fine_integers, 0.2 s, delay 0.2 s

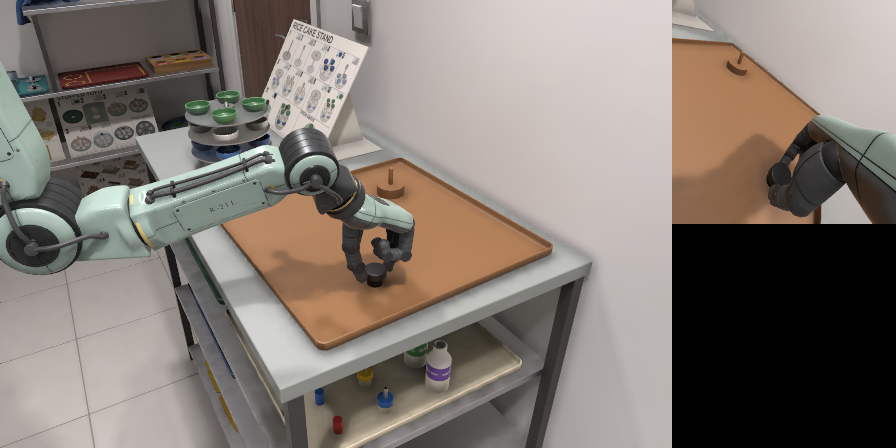R 531 -232 36, 0 0 -100, 97 -25 0, 18, tips 20 30 148, 20 82 150, 8 52 86, -13 49 76. Base. Camera -34 -709 562, 61 61 -51, 69 -72 -3
53099,-23163,3563,-24792,-19287,22,1836,1951,2966,14834,2011,8184,14998,817,5240,8576,-1326,4867,7631,0,0,0

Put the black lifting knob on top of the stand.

53094,-23072,5656,-24792,-19281,11,363,2062,4351,14537,2197,6807,14698,822,5250,7932,-1326,4870,7221,-1,1,2
